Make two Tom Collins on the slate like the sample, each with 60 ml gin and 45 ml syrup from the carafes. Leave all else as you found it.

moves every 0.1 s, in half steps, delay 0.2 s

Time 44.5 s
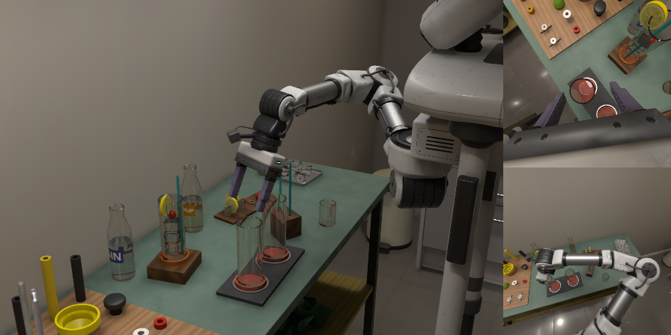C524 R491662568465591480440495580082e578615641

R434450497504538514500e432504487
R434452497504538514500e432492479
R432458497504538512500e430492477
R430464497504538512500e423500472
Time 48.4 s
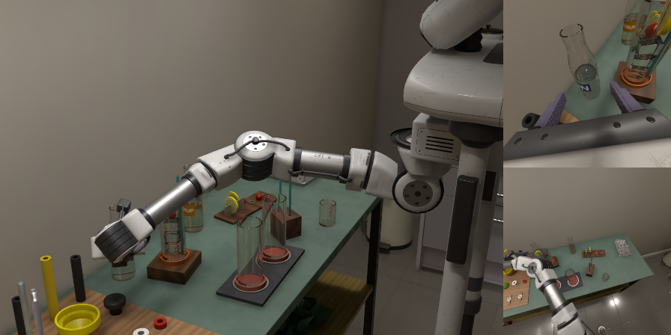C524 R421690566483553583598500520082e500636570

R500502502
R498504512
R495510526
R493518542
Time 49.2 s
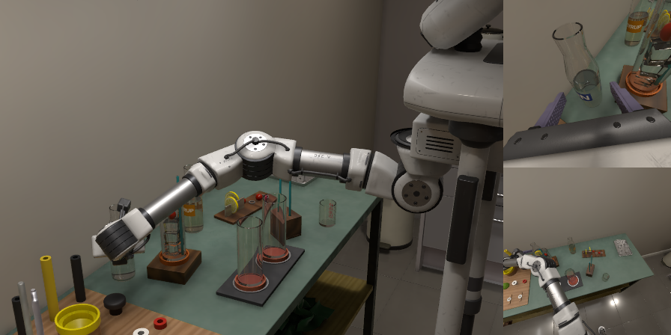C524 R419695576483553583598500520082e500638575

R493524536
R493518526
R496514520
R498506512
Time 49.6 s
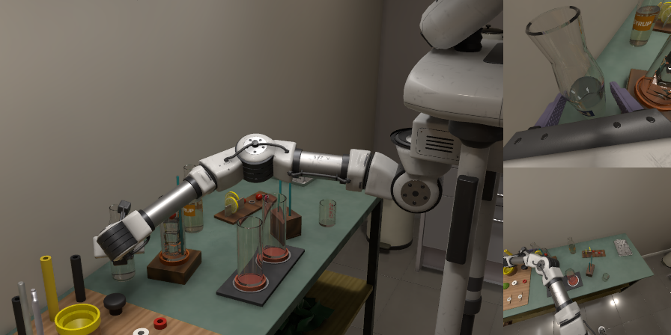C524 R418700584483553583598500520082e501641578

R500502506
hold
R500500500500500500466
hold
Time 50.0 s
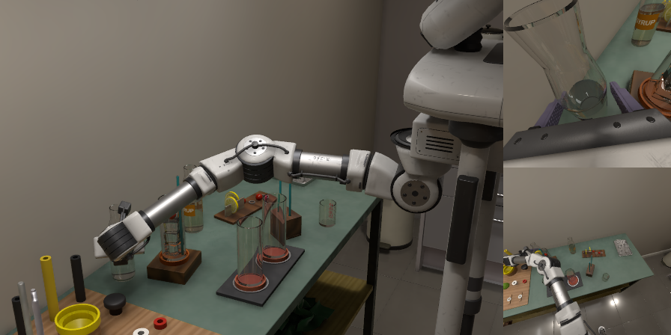C524 R417701585483553583598500520082e501641579

hold
hold
hold
hold
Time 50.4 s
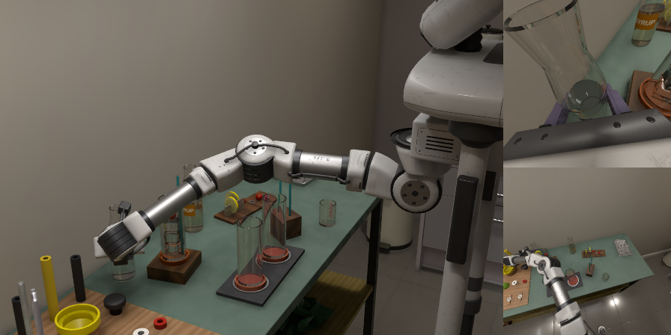C524 R417701585483553583598500520058e501641579

hold
hold
hold
hold
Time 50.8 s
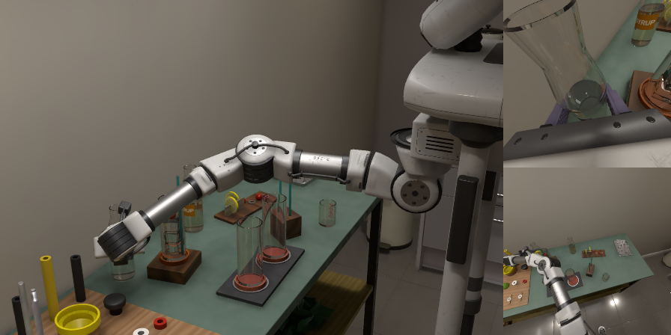C524 R417701585483553583598500520058e501641579

R500500498
hold
hold
R500484498
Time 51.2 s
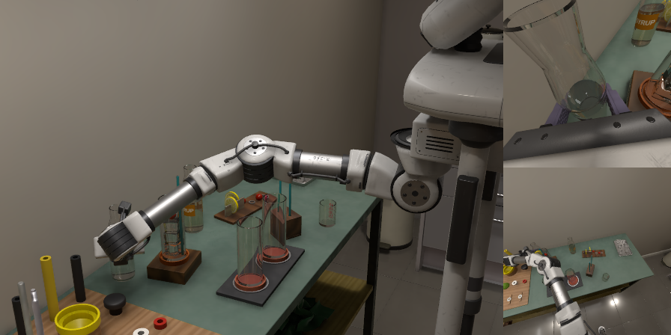C524 R417701585483553583598500520058e501641579

R500466498498498500500
R498440498496494500500
R498420498494490500500
R498400496490484500500
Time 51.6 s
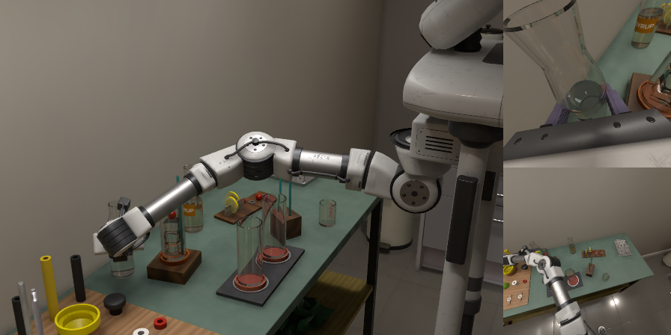C524 R417696585482554582598500521058e502637581

R496388496484478500500
R496382496482474500500
R496382496482472498500
R498384494482472498500e539446543
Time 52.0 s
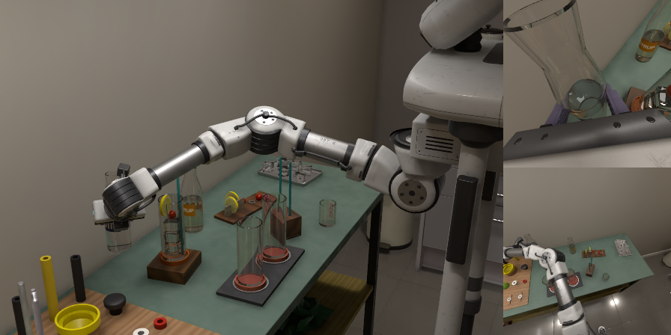C524 R416674584471562573594502535058e508623589

R500386494482472498500e537468547
R510388494480470500500e537484555
R522392494480468500500e541484557
R540402495478468500500e545494563
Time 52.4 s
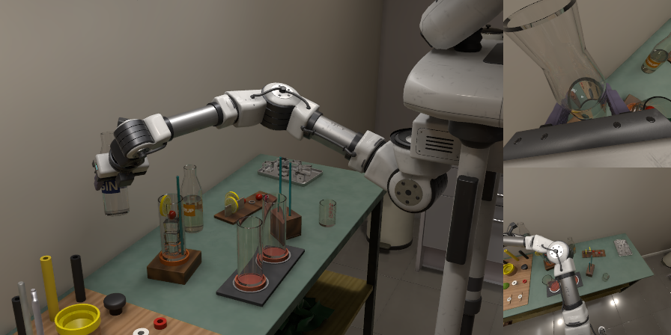C524 R417651583459571557585506553058e516615599

R554414495478468498500e551500567
R572432497478468498500e561500573
R586446498478468498500e570500575
R600462498478468498500
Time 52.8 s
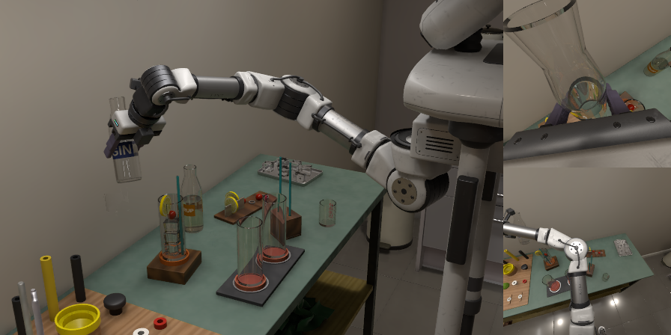C524 R425635582450578537572514568058e523614609

R610476498478468498500
R616490498480470498500
R618498498480472498500e589534568
R618506496480472496500e585542560
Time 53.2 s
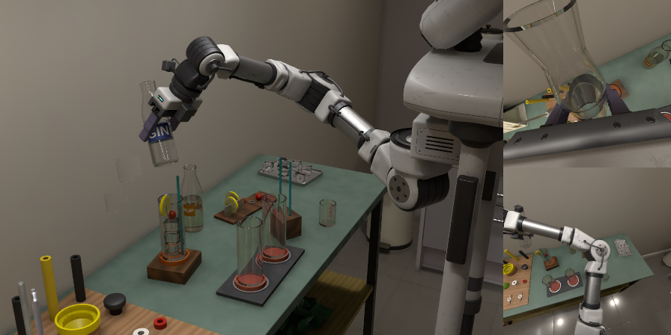C524 R449628582445583511554525581058e543618629

R618514496480472496500e581554554
R616522498480472496500e577572550
R614528498478470496500
R612538498478470496500
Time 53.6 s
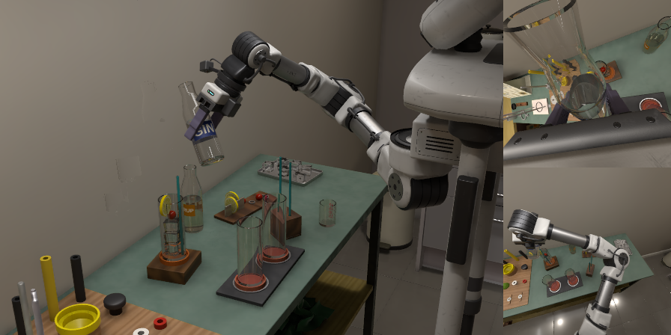C524 R472630581446584489537536586058e560628640

R610546496478470496500
R606556496478470496500
R602564496478468496500
R596572498480468496500
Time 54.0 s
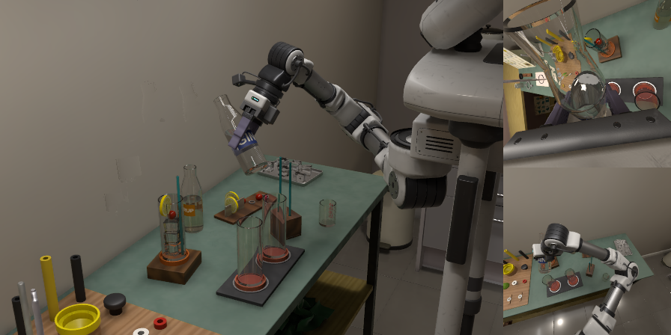C524 R495639581452581466520548586058e575649646

R592578496480470496500
R584584496480472496500e559640467
R580590496478472496500e553642449
R576592496480470494500e569622445
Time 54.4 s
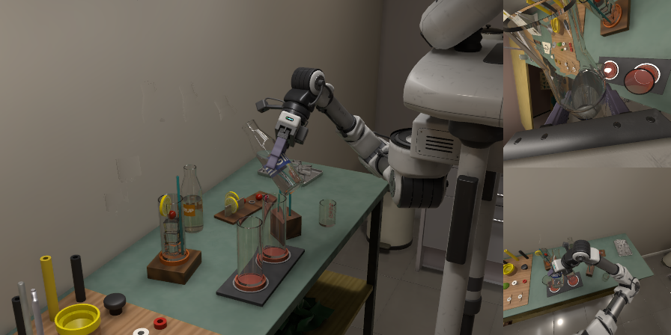C524 R513654580462576447503559581058e589675643

R572592495480470496500e595582448
R568588497482474496500e601560448
R562578499484478498500e595540452
R548556499488482498500e577514468
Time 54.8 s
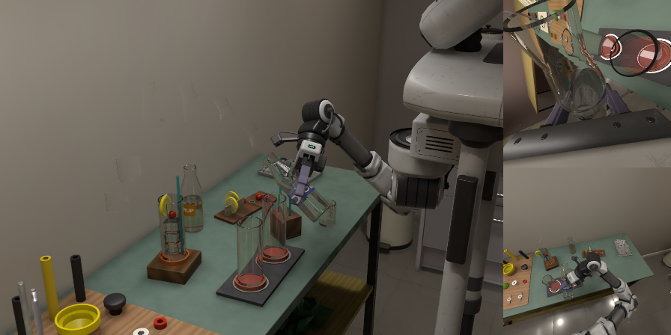C524 R526671579475569432490568573058e601692635

R532536499492488498500e556492483
R516516500e528488495
Re510494500
R500500500500498500500
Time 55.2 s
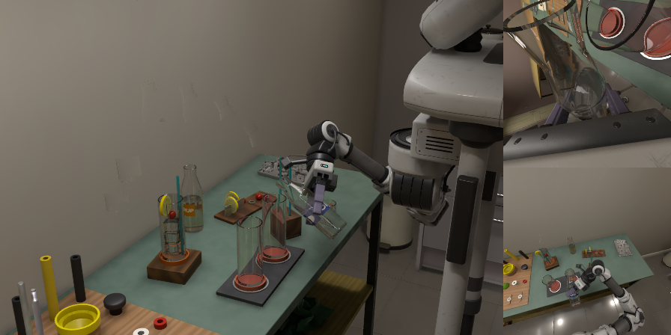C524 R535682579484564425484574566058e619697627

R500498500
hold
hold
hold
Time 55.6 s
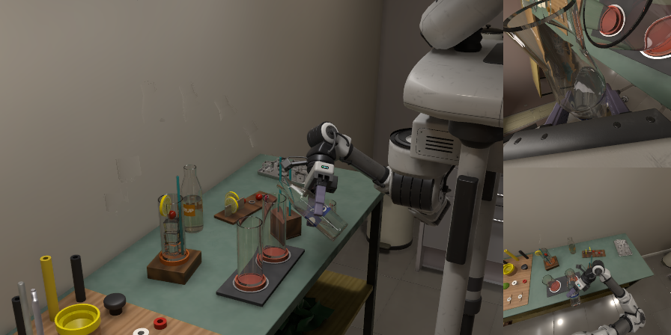C524 R536682579484564424483574565058e618697627

R502496496496500494500
R504492492494500488500
R506490492490500482500
R508488494488500478500
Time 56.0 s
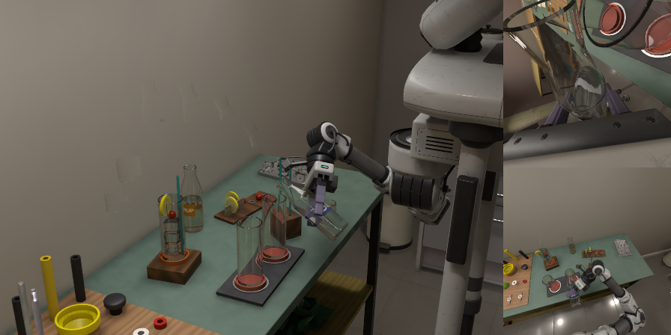C524 R536682578487563423486576564058e618696628

R508486496486500476500
R508484496486500476500
R506480496486500478500
R506478496488500478500
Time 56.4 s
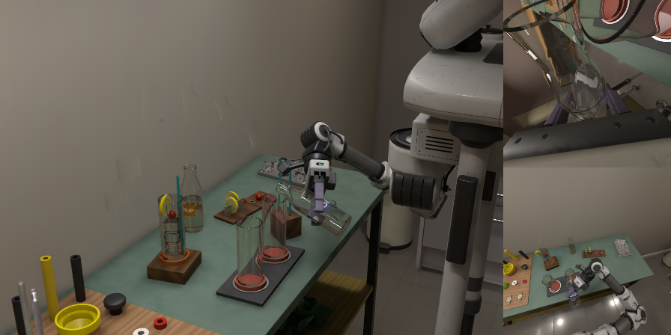C524 R537679577496557418499582557058e616693630

R504478498488500478500
R502478500488500478500
R502482500488500482500
R502486500492500488500
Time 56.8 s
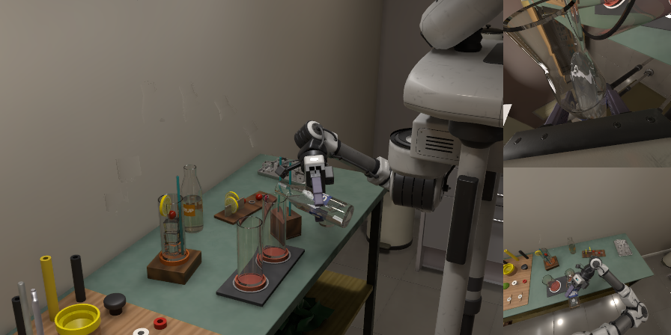C524 R538675577505550413512586550058e615689633

R500492500496500492500
R500494500
R500498500498500498500
R500498500
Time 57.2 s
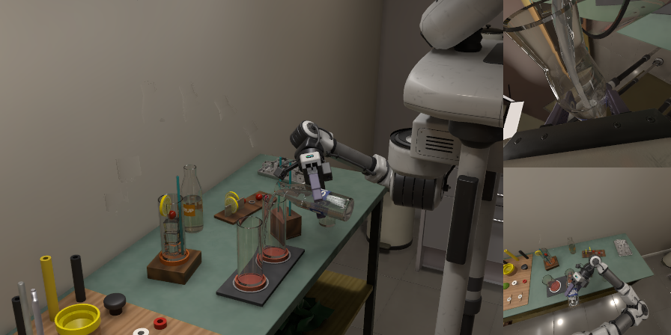C524 R538673577508546412518586547058e614687634

R500496500
R500496500500500498500
hold
R500498500498500498500
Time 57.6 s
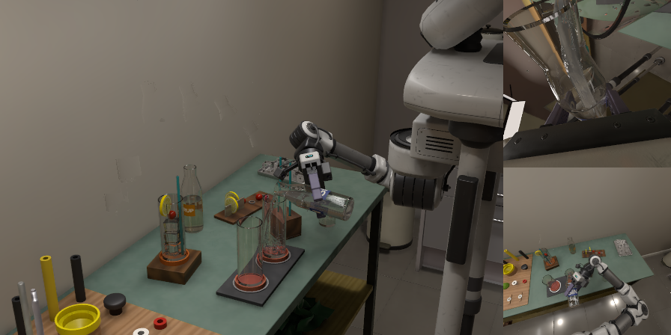C524 R538673577508546411519587546058e614687634

R500496500498500498500
hold
hold
hold
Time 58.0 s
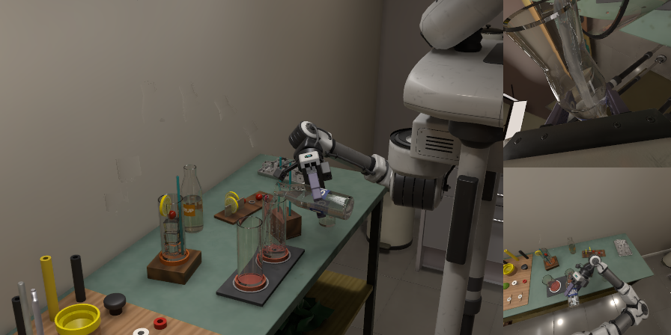C524 R538673576509545411520587546058e613687634

R500504502502500506500
R500510502508500514500
R500514500510500516500
R500512500508500514500
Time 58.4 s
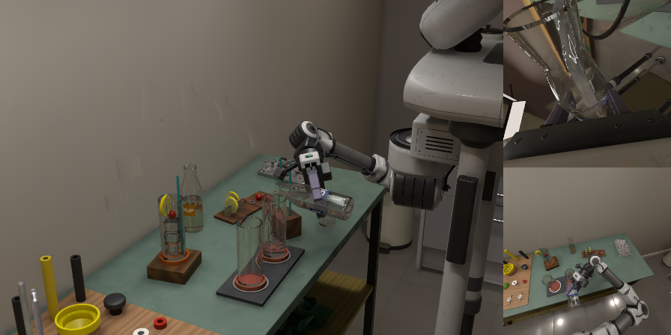C524 R538673577508546411518587546058e614687634

R500508500504500508500
R500502502502500504500
hold
R500498500
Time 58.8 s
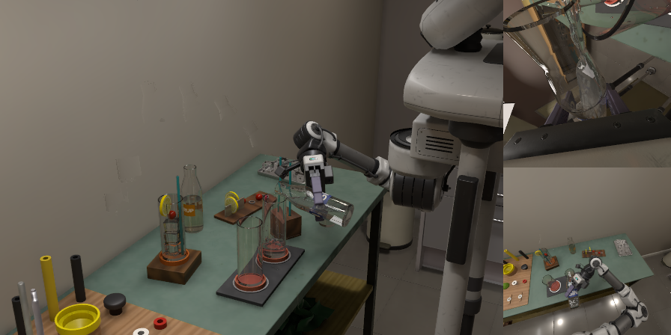C524 R538676577503551414510586551058e615689633

hold
hold
hold
hold
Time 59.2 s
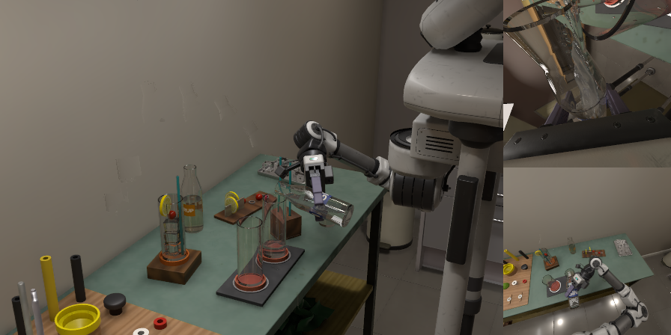C524 R538676577503551414510585551058e615689633

hold
hold
hold
hold
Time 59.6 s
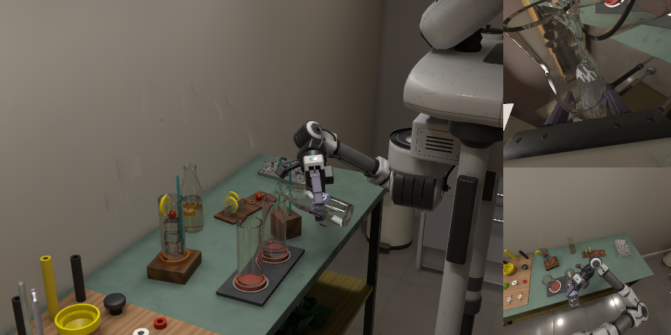C524 R538676577503551414510585551058e615689633

hold
hold
hold
hold
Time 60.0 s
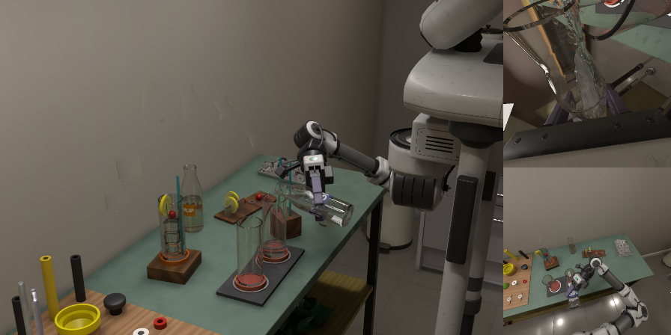C524 R538676577503551414510585551058e615689633

hold
hold
hold
hold
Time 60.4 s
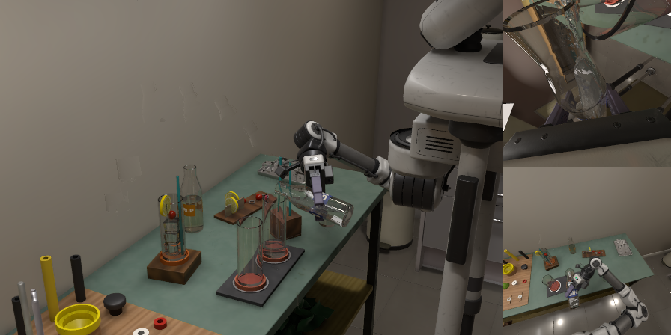C524 R538676577503551414510585551058e615689633

hold
hold
hold
hold
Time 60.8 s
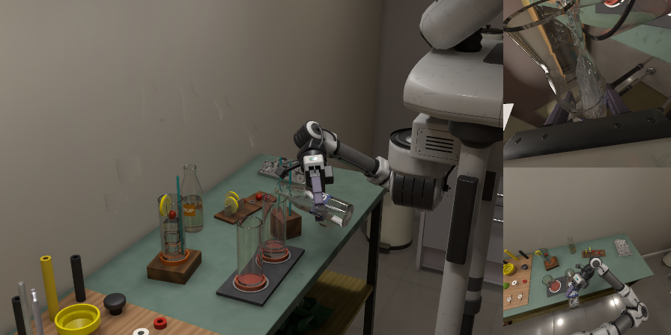C524 R538676577503551414510585551058e615689633

hold
hold
hold
hold
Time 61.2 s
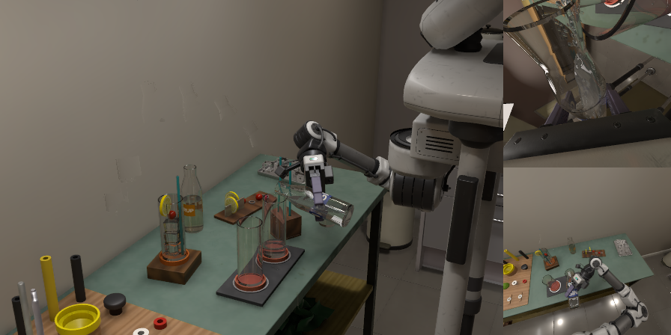C524 R538676577503551414510585551058e615689633

hold
hold
hold
hold
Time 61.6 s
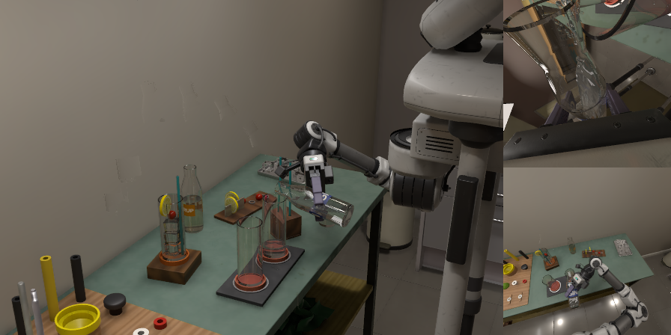C524 R538676577503551414510585551058e615689633

hold
hold
hold
hold
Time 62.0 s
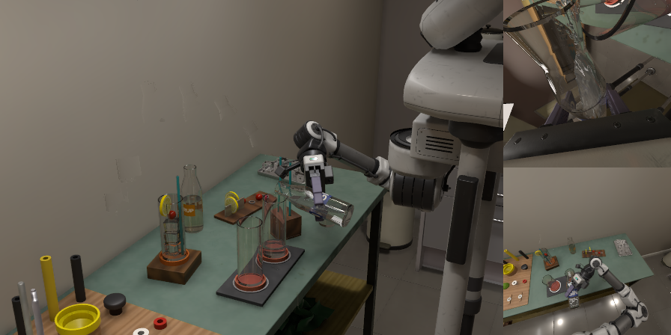C524 R538676577503551414510585551058e615689633

hold
hold
hold
hold
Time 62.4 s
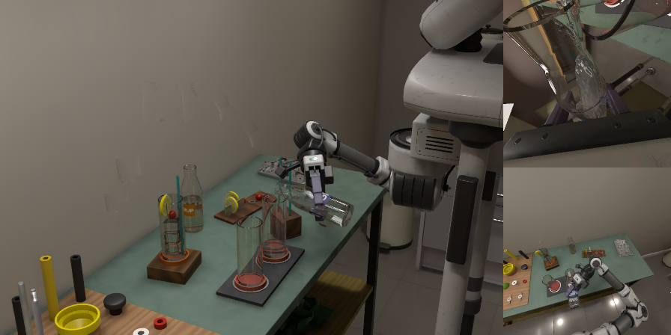C524 R538676577503551414510585551058e615689633

hold
hold
hold
hold
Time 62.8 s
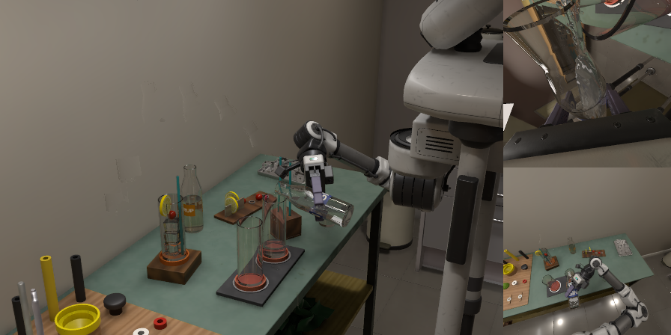C524 R538676577503551414510585551058e615689633

hold
hold
hold
hold
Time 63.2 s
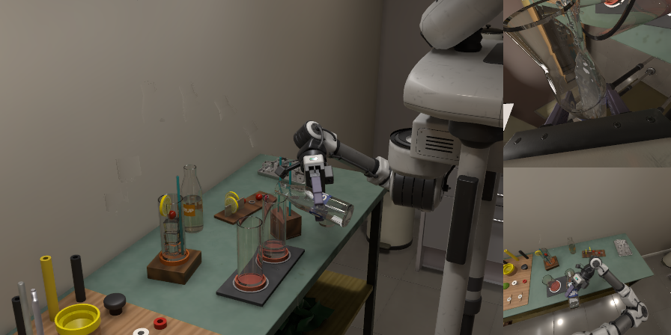C524 R538676577503551414510585551058e615689633

hold
hold
hold
hold
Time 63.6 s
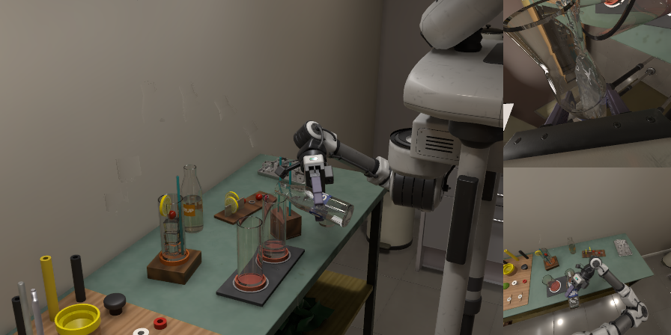C524 R538676577503551414510585551058e615689633

hold
hold
hold
hold
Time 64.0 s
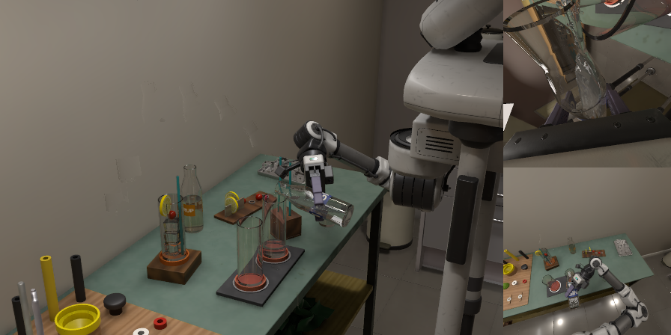C524 R538676577503551414510585551058e615689633

hold
hold
hold
hold
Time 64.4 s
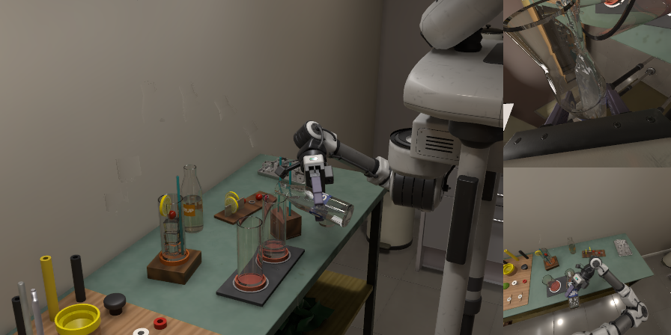C524 R538676577503551414510585551058e615689633

hold
hold
hold
hold
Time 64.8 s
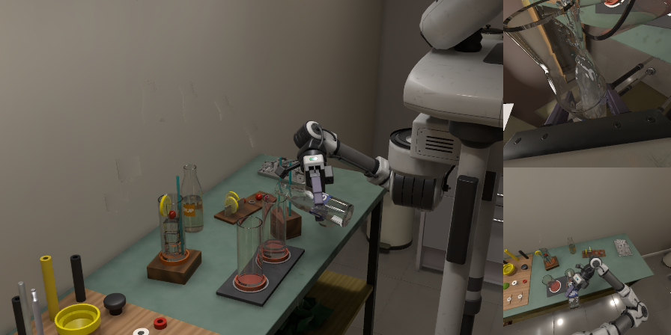C524 R538676577503551414510585551058e615689633

hold
hold
hold
hold
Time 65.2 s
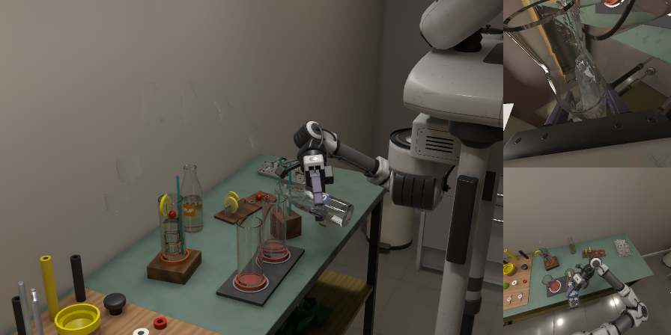C524 R538676577503551414510585551058e615689633

hold
hold
hold
hold
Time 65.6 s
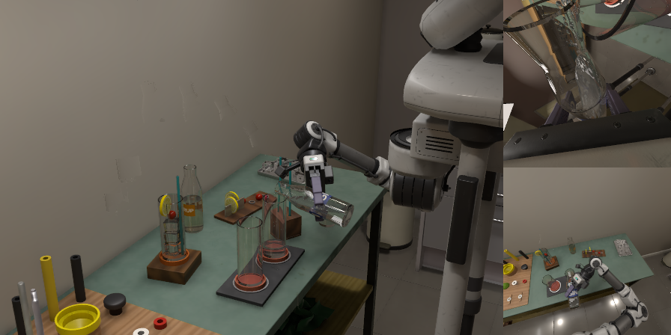C524 R538676577503551414510585551058e615689633

hold
hold
hold
hold
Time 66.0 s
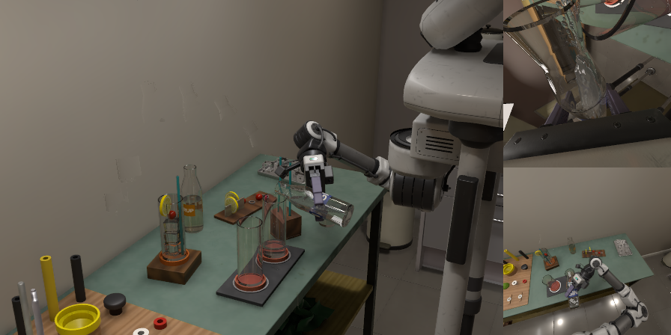C524 R538676577503551414510585551058e615689633

hold
hold
hold
hold
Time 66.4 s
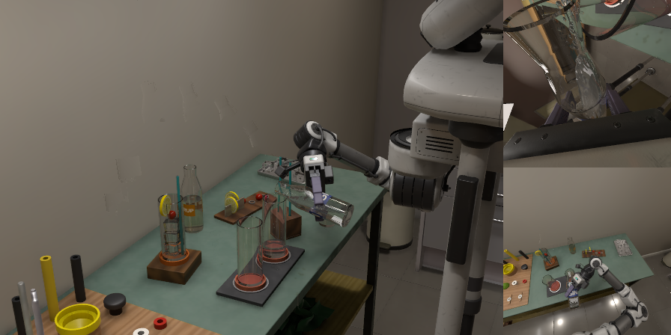C524 R538676577503551414510585551058e615689633

hold
hold
hold
hold
